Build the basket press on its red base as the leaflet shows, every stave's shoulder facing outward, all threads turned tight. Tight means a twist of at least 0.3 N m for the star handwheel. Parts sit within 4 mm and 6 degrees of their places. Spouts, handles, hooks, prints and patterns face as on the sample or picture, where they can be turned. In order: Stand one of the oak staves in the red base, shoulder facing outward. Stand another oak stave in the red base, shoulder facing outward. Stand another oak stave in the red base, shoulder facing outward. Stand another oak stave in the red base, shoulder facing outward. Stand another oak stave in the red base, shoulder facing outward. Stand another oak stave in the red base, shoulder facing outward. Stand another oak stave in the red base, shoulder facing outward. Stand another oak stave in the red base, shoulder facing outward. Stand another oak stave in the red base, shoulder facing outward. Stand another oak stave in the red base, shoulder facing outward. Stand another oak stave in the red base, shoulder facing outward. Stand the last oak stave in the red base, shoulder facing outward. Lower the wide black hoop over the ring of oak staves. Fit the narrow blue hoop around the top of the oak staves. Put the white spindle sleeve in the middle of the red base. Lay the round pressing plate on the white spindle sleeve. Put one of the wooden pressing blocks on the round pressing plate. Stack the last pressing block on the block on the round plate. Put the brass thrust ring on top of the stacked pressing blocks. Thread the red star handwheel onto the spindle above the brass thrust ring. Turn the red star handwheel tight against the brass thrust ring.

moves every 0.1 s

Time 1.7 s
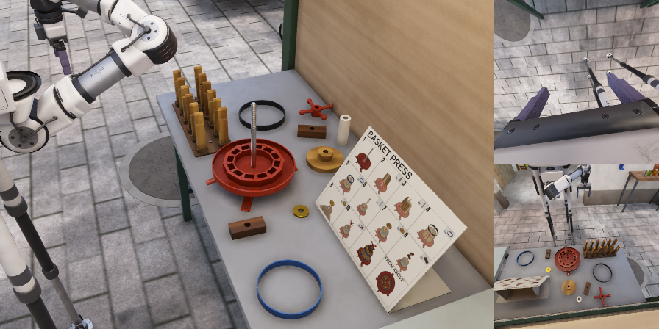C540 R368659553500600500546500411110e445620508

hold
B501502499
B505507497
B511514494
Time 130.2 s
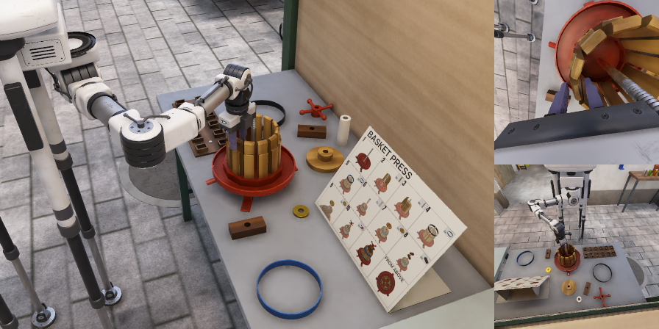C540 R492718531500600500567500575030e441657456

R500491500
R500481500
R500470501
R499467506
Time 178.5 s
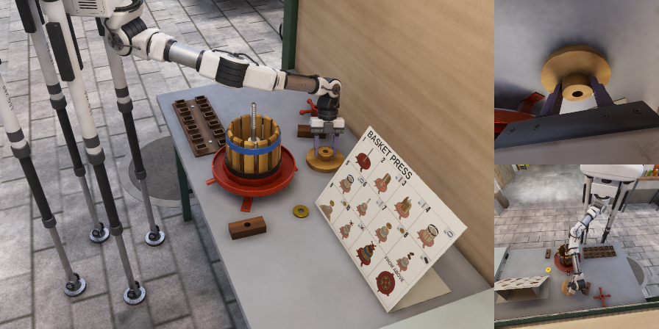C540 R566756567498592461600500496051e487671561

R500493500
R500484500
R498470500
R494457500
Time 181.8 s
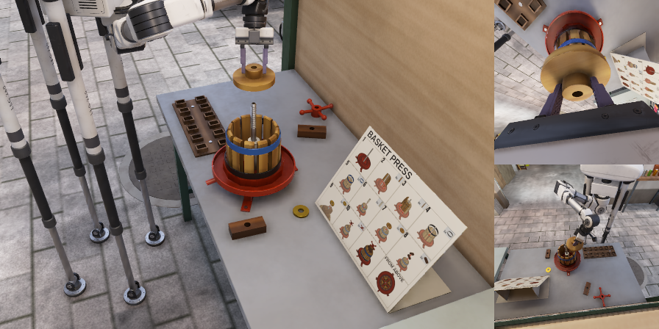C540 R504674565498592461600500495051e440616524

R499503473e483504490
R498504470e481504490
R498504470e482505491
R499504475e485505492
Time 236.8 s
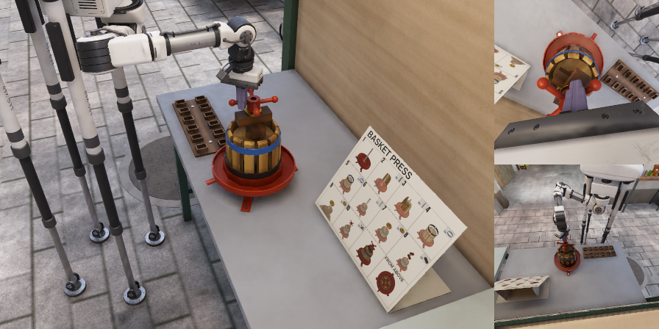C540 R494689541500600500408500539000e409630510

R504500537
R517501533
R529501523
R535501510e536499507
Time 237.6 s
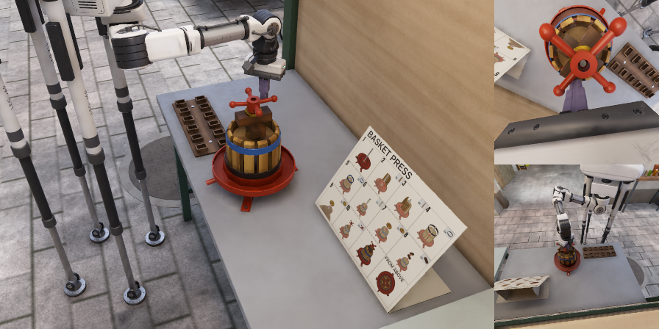C540 R512689551499600500408499539000e430630514

R506500486
R503500489
R501500494
hold
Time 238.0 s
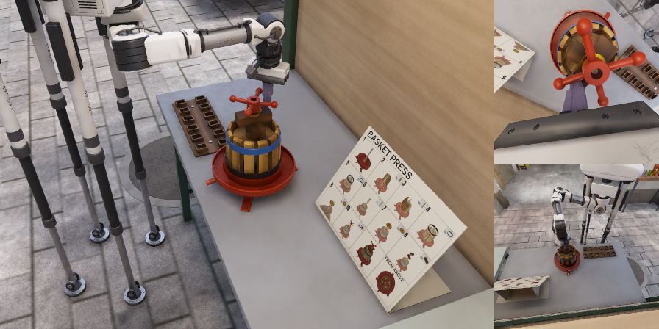C540 R514689546500600500408500539000e429631513

hold
R500500496
R500500492
R500500490
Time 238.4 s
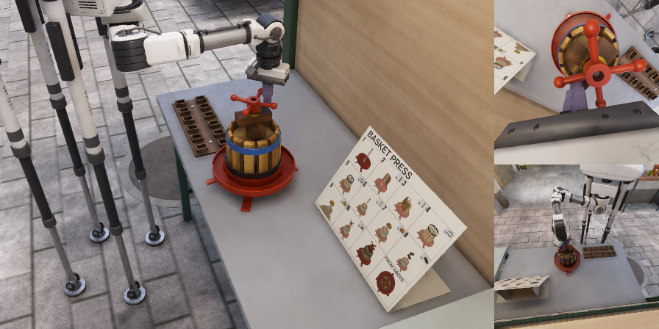C540 R514689545500600500408500538000e429631513

R499501489
R498501491
R498500493
hold
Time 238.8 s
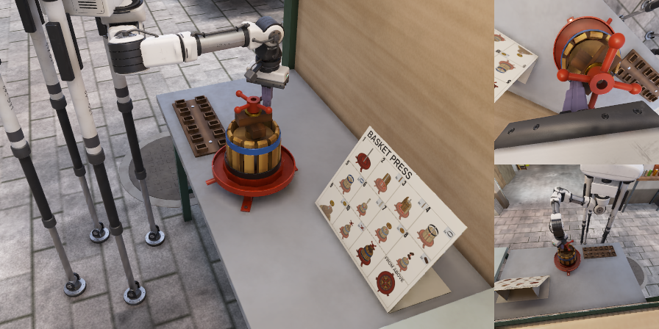C540 R513689541500600500408500539000e427632512

R499500499
hold
hold
R498500497
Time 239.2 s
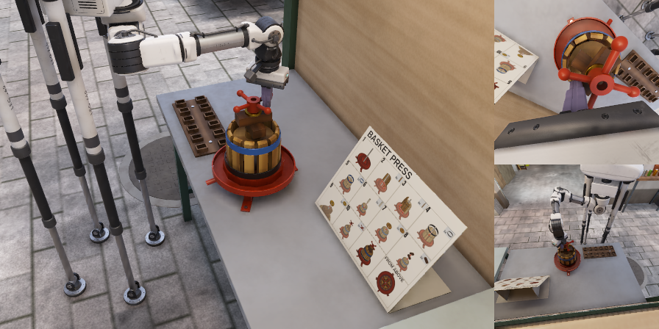C540 R513689541500600500408500539000e427632512

R496500494e494496500
R494500492
R493500491
R494500493
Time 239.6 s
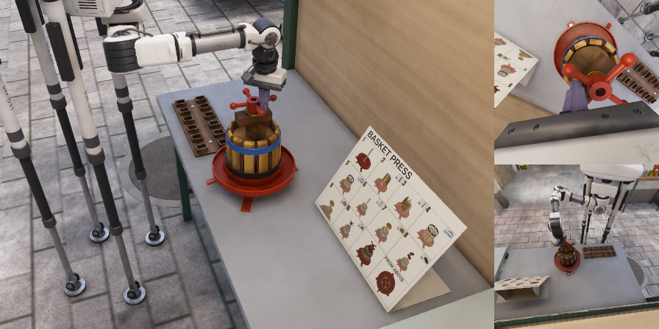C540 R511689538500600500408500539000e424631512

R495500496
R497500498
hold
hold
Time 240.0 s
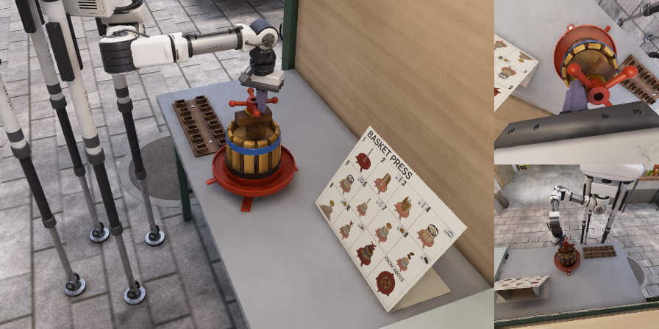C540 R509689537500600500408500539000e422632512

R495500497
R489500495
R488500495
R490500497
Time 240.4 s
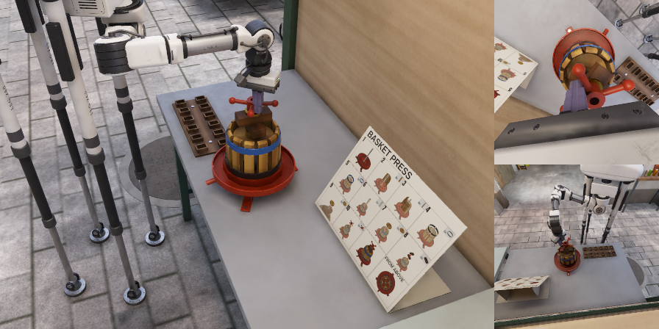C540 R506689535500600500408500539000e419632511

R494500499
hold
R498500499
hold
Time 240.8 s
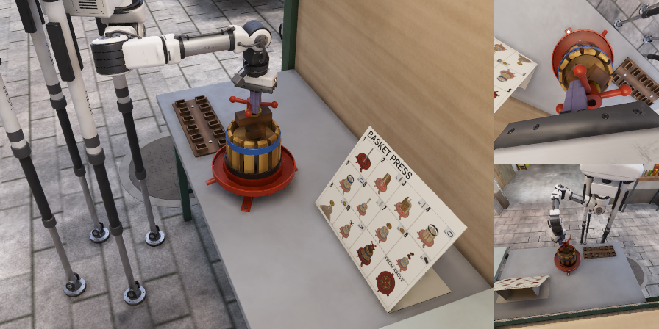C540 R505689535500600500408500538000e417632511

R497500499
R494500499
R492500499
R491500499
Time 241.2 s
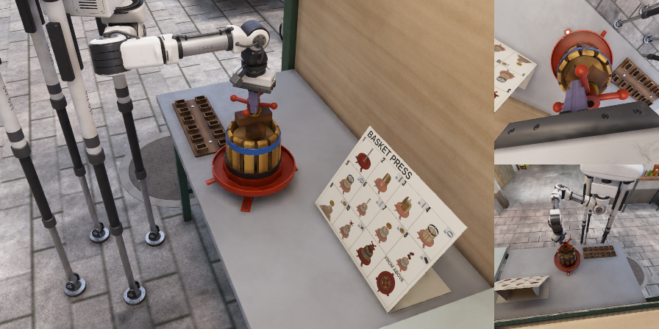C540 R504689535500600500408500538000e416632510

R491500499
R493500499
hold
hold
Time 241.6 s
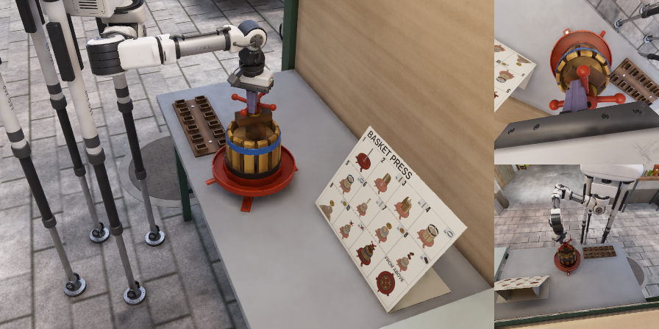C540 R502689536501600500408501539000e414632510

R492500499
R490500500
R488500501
R487501502
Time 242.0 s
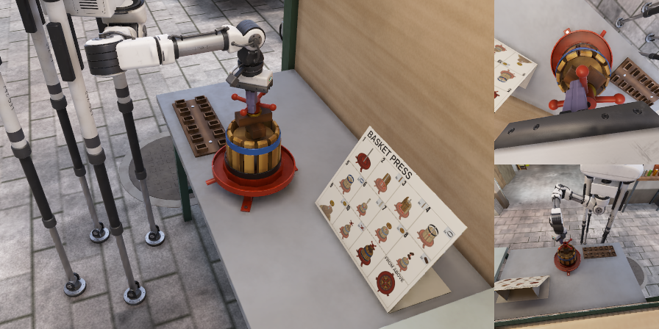C540 R502689536503600500408502539000e413632510

hold
hold
R496501499
R503499497e511497502
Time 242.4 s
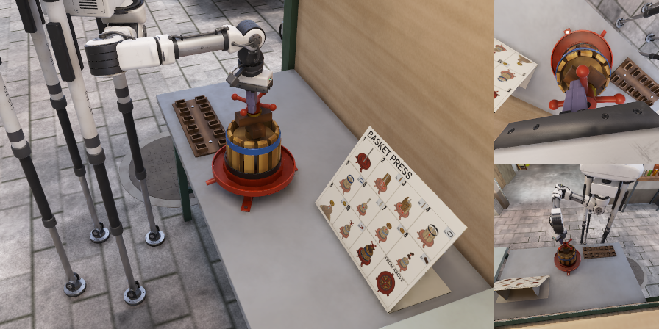C540 R502689536502600500408502539000e414632510

R503494497
R501486498
R501476499
R501469497
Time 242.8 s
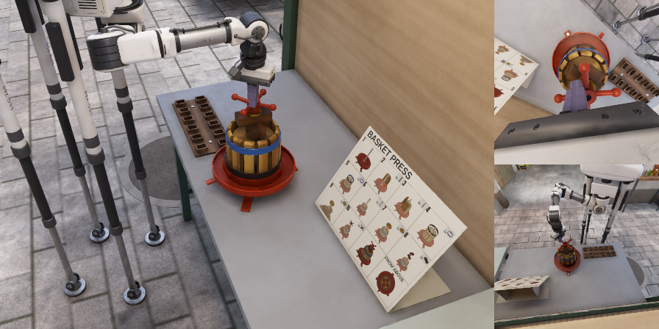C540 R503684535500600500408500539000e415629511

R500465489e498485505
R500464481500500500540e496485505
R500467476500500500540e497489504
R500471476500500500540e499491504
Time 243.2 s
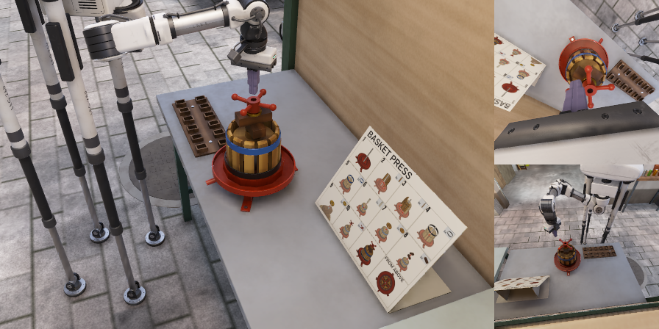C540 R503667526500600500408500538000e414624513

R500479482500500500540e500493503
R500487489500500500540
R500495495500500500540
R500499499499500500540
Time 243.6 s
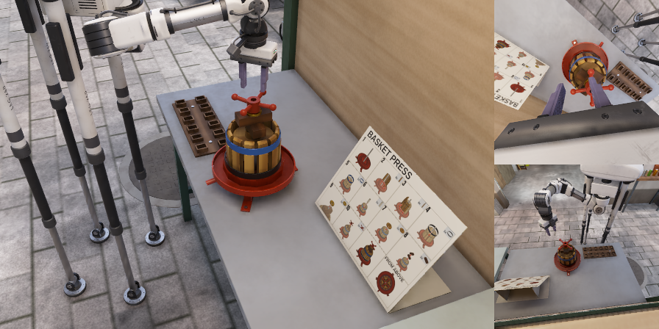C540 R503662522500600501408500538052e414622514

R500500500499500500535
R500500500
hold
hold
